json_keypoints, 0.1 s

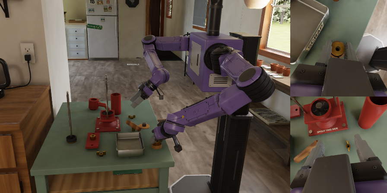R 442 -49 109, 71 4 -70, 6 -100 0, 76. L 336 240 37, 27 -65 -71, -92 -38 0, 33. Base. Camera 453 1287 616, -5 -94 -33, -100 5 2
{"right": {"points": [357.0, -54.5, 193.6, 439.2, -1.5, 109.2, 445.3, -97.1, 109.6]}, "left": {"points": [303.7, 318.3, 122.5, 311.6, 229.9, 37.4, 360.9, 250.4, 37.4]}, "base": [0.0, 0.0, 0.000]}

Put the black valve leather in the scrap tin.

{"right": {"points": [324.3, -15.3, 160.6, 398.2, 49.0, 76.2, 417.6, -44.9, 76.2]}, "left": {"points": [303.1, 318.6, 122.8, 326.5, 236.5, 37.8, 345.3, 244.3, 37.9]}}
